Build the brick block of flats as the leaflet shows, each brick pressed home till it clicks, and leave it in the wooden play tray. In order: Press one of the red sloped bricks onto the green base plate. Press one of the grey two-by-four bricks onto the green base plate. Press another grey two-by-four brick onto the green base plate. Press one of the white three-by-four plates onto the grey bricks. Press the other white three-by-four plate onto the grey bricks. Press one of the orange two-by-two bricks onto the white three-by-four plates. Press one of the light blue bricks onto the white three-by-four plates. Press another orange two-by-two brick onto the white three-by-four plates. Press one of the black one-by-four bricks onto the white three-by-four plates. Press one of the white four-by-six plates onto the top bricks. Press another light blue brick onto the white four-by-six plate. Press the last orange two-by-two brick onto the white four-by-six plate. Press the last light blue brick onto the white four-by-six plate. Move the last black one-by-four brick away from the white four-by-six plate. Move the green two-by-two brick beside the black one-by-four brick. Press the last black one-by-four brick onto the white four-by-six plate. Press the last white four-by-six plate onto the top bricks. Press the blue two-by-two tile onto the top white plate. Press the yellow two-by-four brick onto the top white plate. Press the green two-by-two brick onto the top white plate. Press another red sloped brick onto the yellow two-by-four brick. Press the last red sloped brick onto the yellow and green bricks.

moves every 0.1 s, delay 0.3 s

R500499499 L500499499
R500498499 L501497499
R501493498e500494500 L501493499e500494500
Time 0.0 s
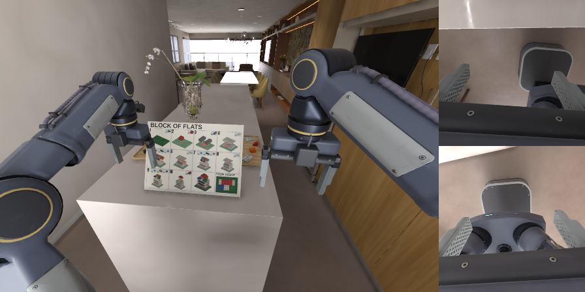C529 R539567320500600500598500481110e569541256 L435579358500600500598500481110e432546284 E512529

R501487498e501486499 L500487498e500486499
R500481499e500481500 L500481498e500481499
R500477499e499480502 L501476499e500480501
R501474499e497479501 L501474499e501480503
R501475499e496478500 L500475499e501479502
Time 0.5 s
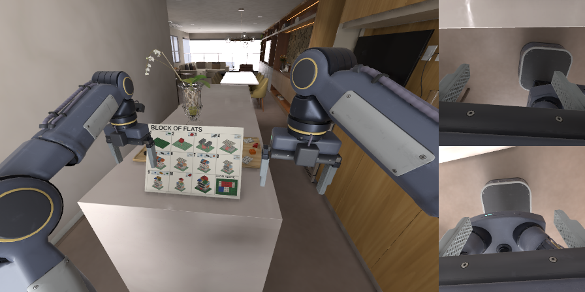C529 R539567320500600500598500481110e569541256 L435579358500600500598500481110e432546284 E512529

R500478498e499479500 L500477499e500479501
R500480498e501480501 L500479499e500479500
R500479499e501480501 L501479498e500480500
R501478499e497479499 L501478498e500480500
R501477499e497478499 L500477499e501479501
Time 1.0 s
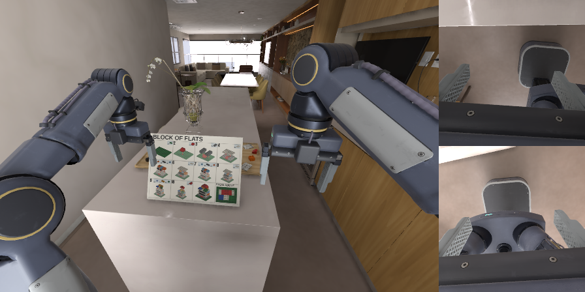C529 R539566320500600500598500481110e568542256 L435577358500600500598500481110e432547285 E512529

R500479498e502480501 L500479499e501479500
R500480499e502480501 L501479499e500480500
R501479499e501480501 L501478498e500479500
R500478498e499479500 L500478498e500480500
R501479498e500479500 L500479499e500480500
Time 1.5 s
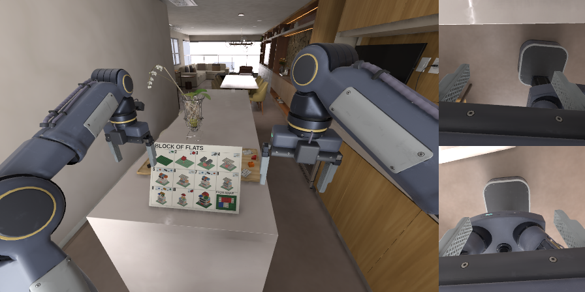C529 R539566320500600500598500481110e568542256 L435577358500600500598500481110e432547285 E512529

R500481498e503480501 L500481499e500479500
R501487499e504482500 L501487499e499481498
R501493499e502489499 L501493498e499489498
hold
hold
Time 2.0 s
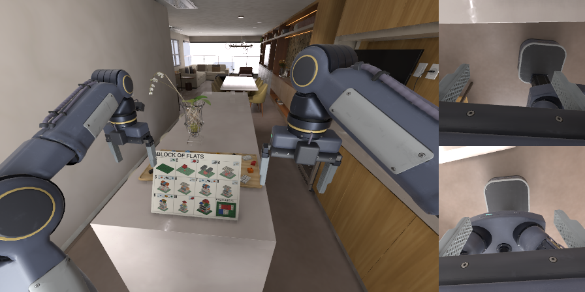C529 R539566320500600500598500481110e569543256 L435578358500600500598500481110e432547284 E512529

hold
hold
hold
B501498500
B504493500
B508487500
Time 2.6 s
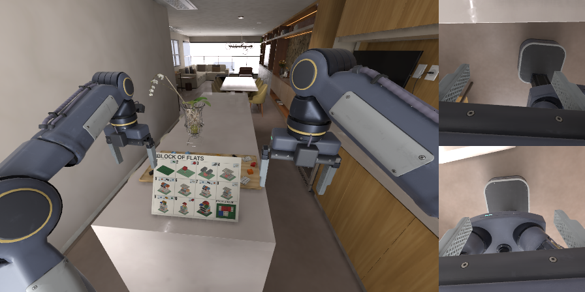C529 R539567320500600500598500481110e569541256 L435579358500600500598500481110e432546284 E512529

B512481500
B515475500
B518470500
B522465500
L501499499 B525460500
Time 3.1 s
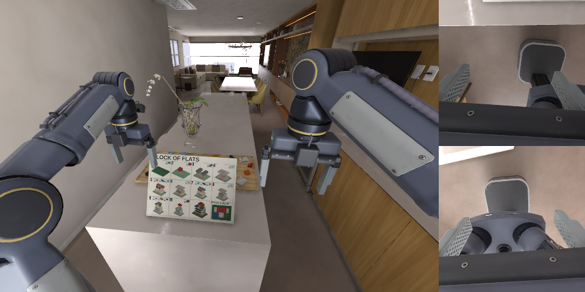C529 R539567321500600500598500481110e568541256 L435579358500600500598500481110e431546283 E512529

B527455500
B530450500
B531448500
B533445500
B535443500
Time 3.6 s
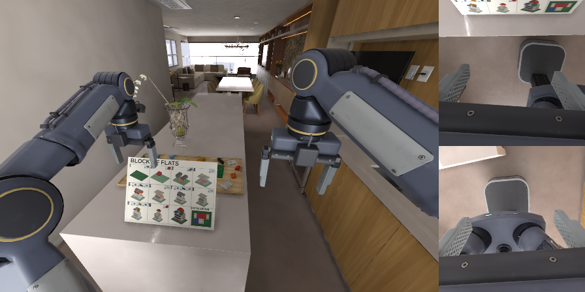C529 R539567321500600500598500481110e567541255 L435579358500600500598500481110e429546283 E512529

B536441500
B536440499
B537438500
B538439500
B537440500
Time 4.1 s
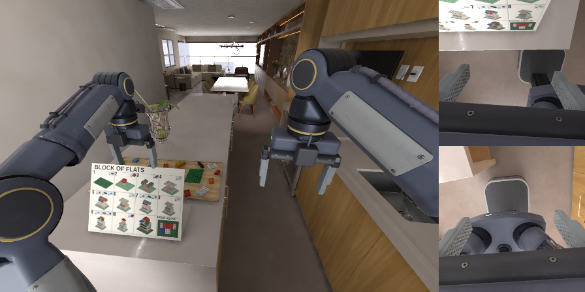C529 R539567321500600500598500481110e566541255 L435579358500600500598500481110e428546283 E512529

R500500499 B535442500
B534444500
B533447499
B532448500
B528453500
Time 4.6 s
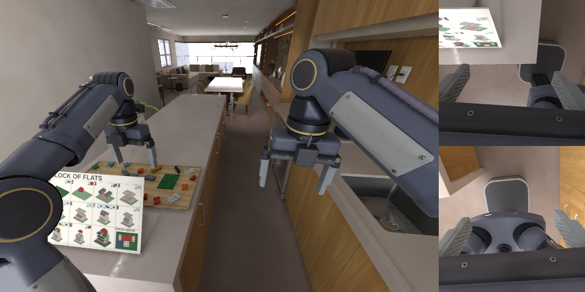C529 R539567320500600500598500481110e566541255 L435579358500600500598500481110e428546282 E512529

B526457500
B523462500
B520467500
B518471500
B514477500
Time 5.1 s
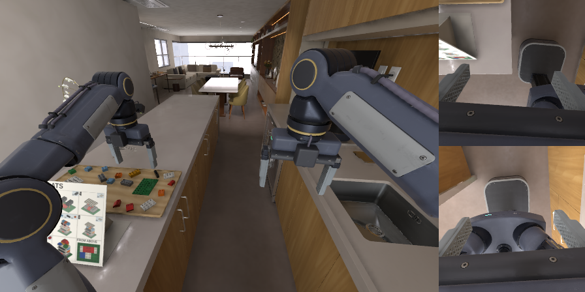C529 R539567320500600500598500481110e567541255 L435579358500600500598500481110e429546283 E512529

B510482500
B506489500
B503495500
B503500499
B507502499
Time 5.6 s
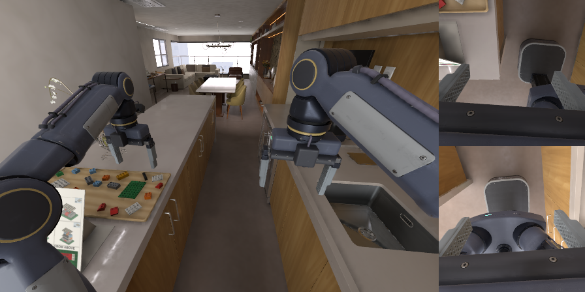C529 R539567320500600500598500481110e568541255 L435579357500600500598500481110e430546283 E512529

B513503498
B519504497
B525506497
B530507496
B535508495
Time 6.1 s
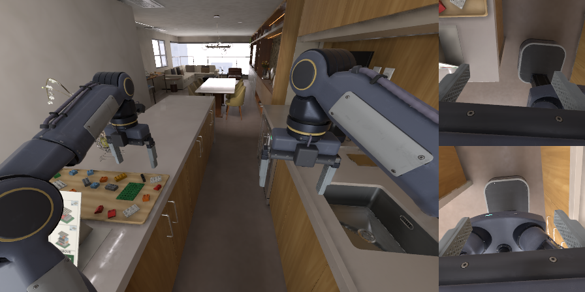C529 R539567321500600500598500481110e570541257 L435579358500600500598500481110e432546285 E512529

B540509495
B544510494
B549511493
B554512492
B558512492
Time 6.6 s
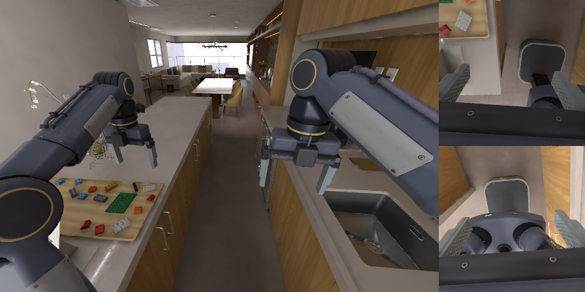C529 R539567321500600500598500481110e569541254 L435579358500600500598500481110e432546282 E512529

B561513492
B564514491
B566515490
B567515491
B569515491
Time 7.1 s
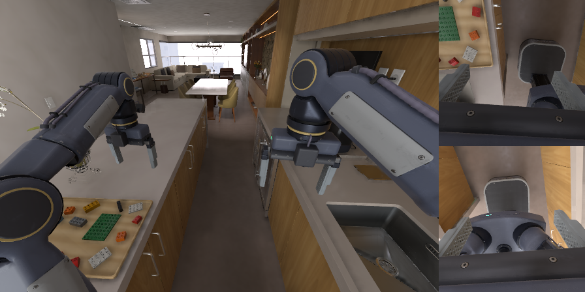C529 R539567321500600500598500481110e569541253 L435579358500600500598500481110e432546280 E512529

B570515490
B570515490
B571515490
B571515490
B568515491
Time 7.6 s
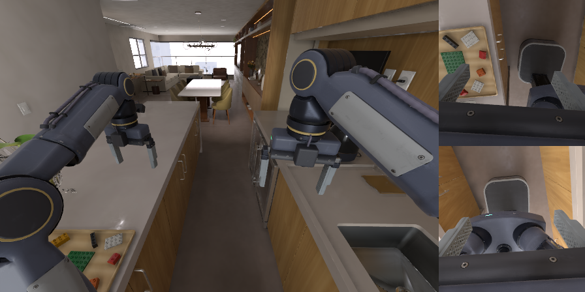C529 R539567321500600500598500481110e569541256 L435579358500600500598500481110e432546284 E512529

B568515491
B566514491
B562513491
B561513491
B557513492
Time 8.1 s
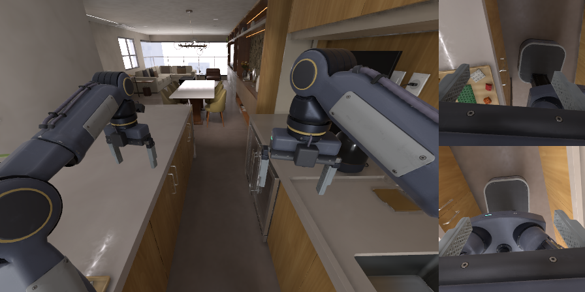C529 R539567320500600500598500481110e569541256 L435579358500600500598500481110e432546284 E512529

B553512493
B549511493
B545510494
B541509494
B535507495
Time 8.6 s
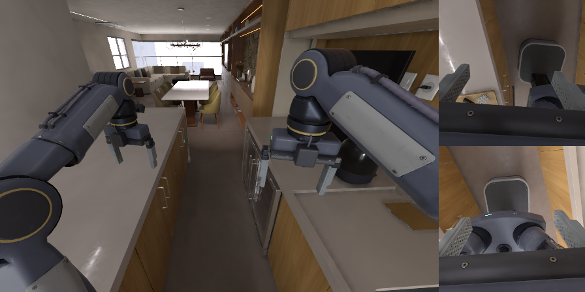C530 R539567320500600500598500481110e569541255 L435579357500600500598500481110e432546283 E512529

B530506496
B524506497
B519505497
B512503498
B507501499
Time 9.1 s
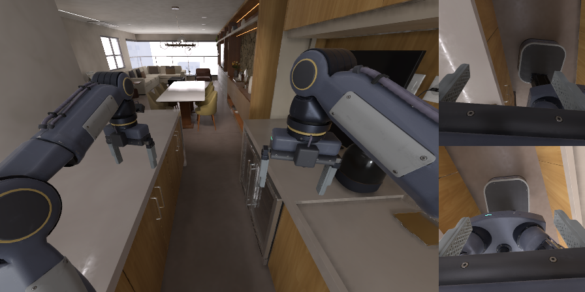C529 R539567320500600500598500481110e569541254 L435579357500600500598500481110e432546282 E512529

hold
hold
hold
hold
E501500
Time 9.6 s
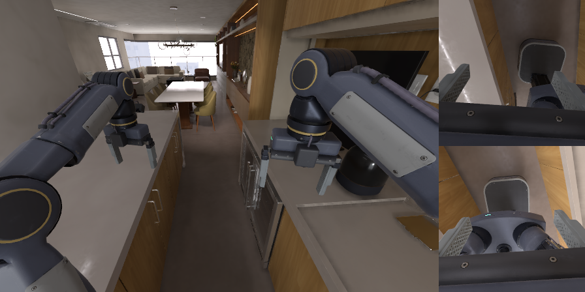C529 R539567320500600500598500481110e569541256 L435579357500600500598500481110e432546283 E512529

E514503
E540509
E573517
E604524
E628529
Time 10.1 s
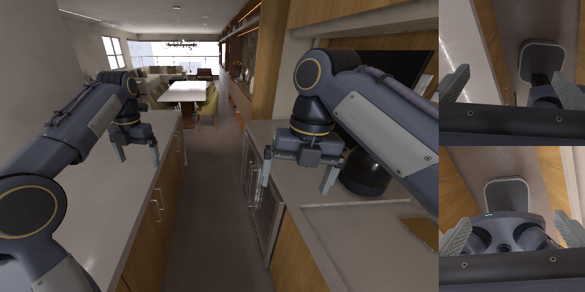C530 R542567319500600500597500478110e570541254 L439579360500600500598500478110e434546286 E513530

E641532
E642532
E630529
E607524
E574517
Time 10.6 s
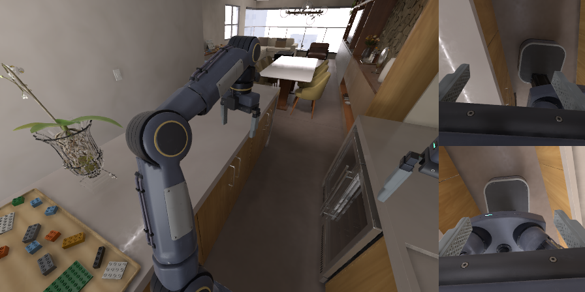C537 R583564286500600500573500431110e574539216 L515576373500600500573500431110e473543313 E544537

hold
hold
hold
hold
hold
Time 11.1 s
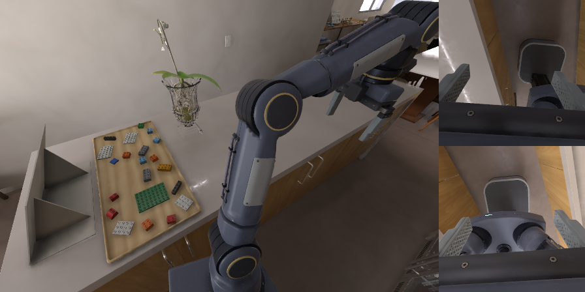C544 R601562236500600500526500403110e557536180 L589573346500600500526500403110e521540316 E575544

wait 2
B500500503
B498502512
B496505525
B494507538
R497499501 B492509549
B490511559
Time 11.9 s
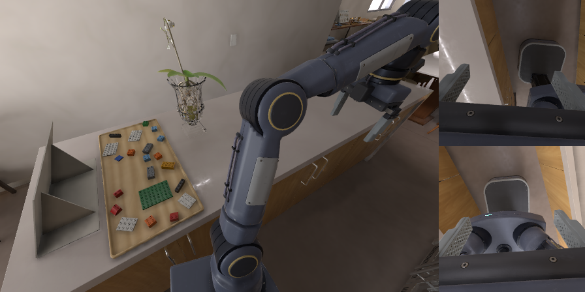C544 R601562235500600500525500403110e556536180 L590573345500600500525500403110e522540316 E576544

B488513567
B487513571
B487513572
B488513573
B489512568
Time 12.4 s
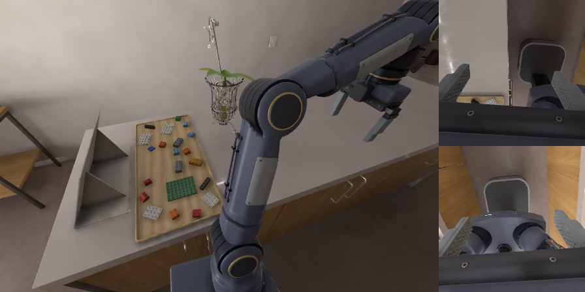C544 R601561235500600500525500403110e556536179 L590573345500600500525500403110e522540316 E576544

B489511562
B491509553
B493507542
B495506529
B498503514
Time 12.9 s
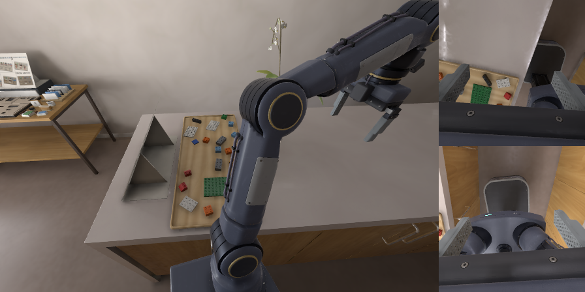C544 R601561235500600500525500403110e556536179 L590573345500600500525500403110e522540315 E576544

hold
hold
hold
hold
hold
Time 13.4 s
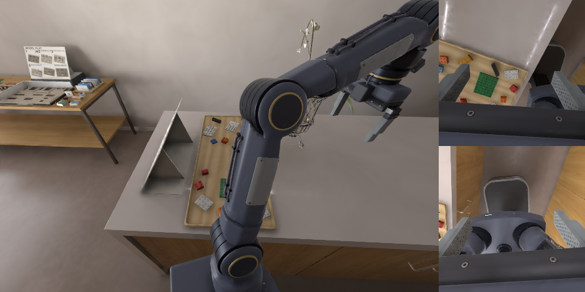C544 R602561235500600500525500403110e557536179 L591573344500600500525500403110e523540315 E576544

hold
L497501498500499500460
L484512493500496502460
L469524488499493504460
L458533484498488506500
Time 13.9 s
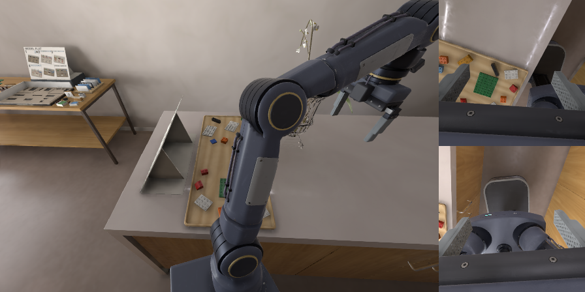C544 R601561235500600500525500403110e557536179 L590573345500600500525500403110e522540316 E576544

L453538482497484507500
L454539482496483508460
L454541481495483508460
L456541481495483508473
L456542482495483507500
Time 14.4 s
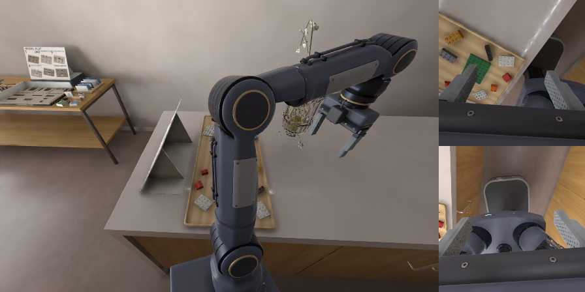C544 R601561235500600500525500403110e557536180 L574588338492600497542500409083e506538312 E576544

L457544482494483507500
L459544483493483507500
L460546482493483506500
L462547483493483505500
L465549484493483505500
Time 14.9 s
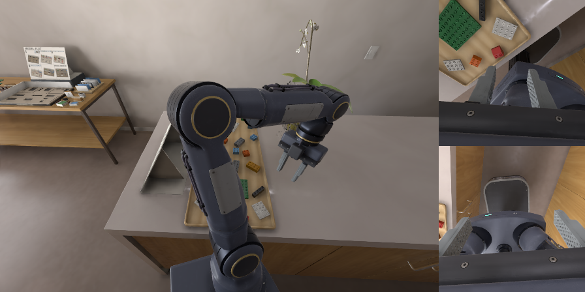C544 R602561235500600500525500403110e557536180 L550612328481597482569500428042e492538307 E576544

L470549485493484505500
L476548488493485504500
L481547491494486503500
L489537494496490502500
L495526497498494501500
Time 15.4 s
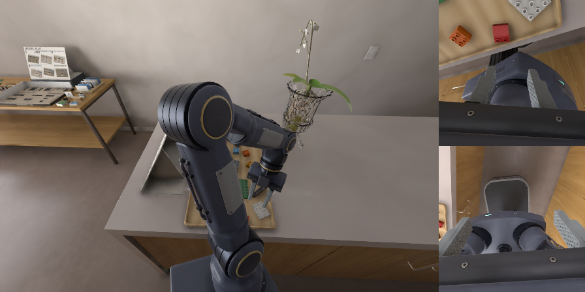C544 R602561235500600500525500403110e557536180 L532636320480591464587500451042e492537305 E576544

L498513499
hold
hold
L499499499500500500500
L499500499
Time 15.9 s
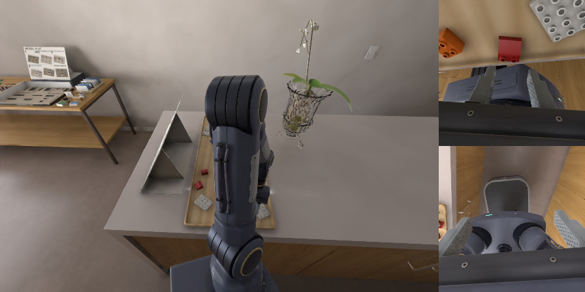C544 R602561235500600500525500403110e557536179 L525657317484587452595500469042e507539315 E576544

L497505500
L495511500
L496516500
L498517500
L499512500
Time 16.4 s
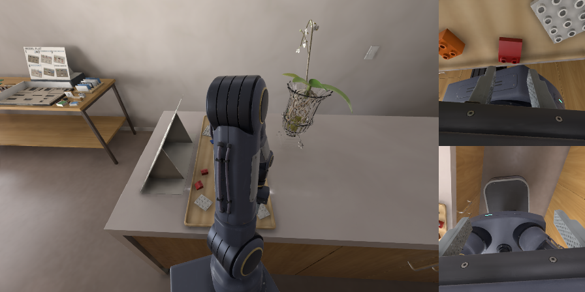C544 R602561235500600500525500403110e557536180 L525657317484587453595500469042e508539315 E576544

L500506499500500500460
L500502499500500499460
L499500499500500499460
hold
L499500499501500500461
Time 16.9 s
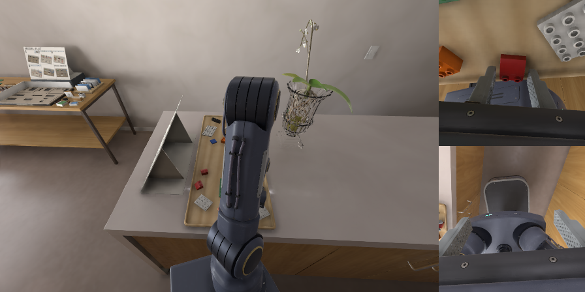C544 R602561235500600500525500403110e557536180 L524665317484586452595500469042e515542321 E576544

hold
L499499499500500500500
hold
hold
hold
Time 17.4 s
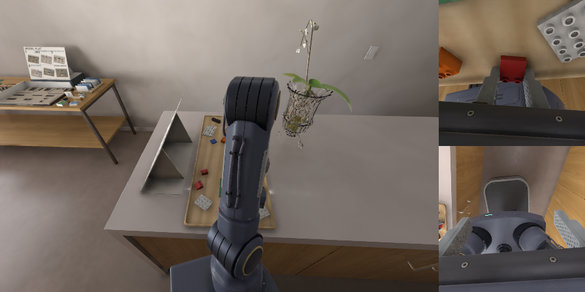C544 R602561235500600500525500403110e557536180 L523665317485587453595500469031e515542321 E576544

L500497499
L500487499
L499478503
L495480518500497500500
L492489534500493500500
L490496548500490500500
L489500556500489501500
